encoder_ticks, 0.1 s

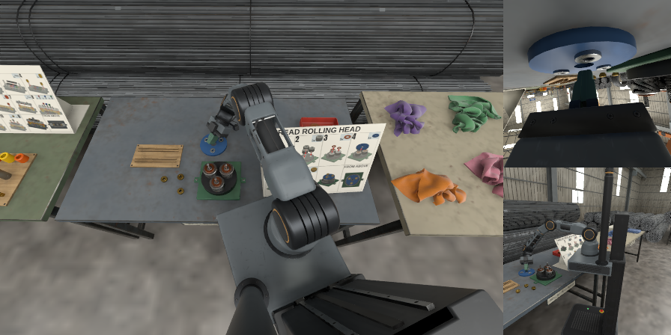R joints -1 75 65 45 69 40, 562 136 38, -29 65 -70, -92 -40 0, 0. Torso joints 572. Base. Head -20 63. Camera -1 145 800, 43 -16 -89, -34 -94 0
2031,2901,2784,2556,2832,2506,0,572,0,0,2048,1819,2762

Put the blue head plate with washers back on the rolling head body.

2031,2924,2765,2558,2829,2503,0,572,0,0,2048,1820,2760
